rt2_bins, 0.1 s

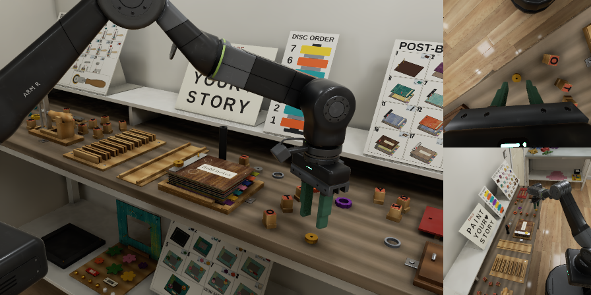R 436 -565 58, 0 0 -100, 57 82 0, 38. Base. Camera -243 -716 462, 82 43 -37, 47 -88 2

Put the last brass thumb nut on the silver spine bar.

0 128 128 126 128 128 128 167 128 128 128
